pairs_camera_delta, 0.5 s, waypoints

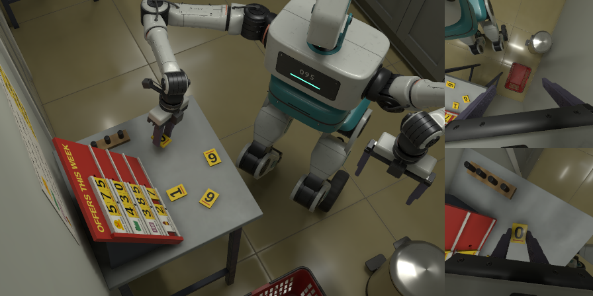R -190 -32 1634, -23 57 79, 61 -55 57, 39. L 402 91 1283, -2 49 87, 83 49 -26, 128. Camera 1464, 2 -49 -87

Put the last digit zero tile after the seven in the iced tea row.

R: position x=-12 y=+48 z=-37 rotation rx=+3.2 ry=-34.4 rz=-14.5 grip=-9 | L: position x=+0 y=+0 z=+0
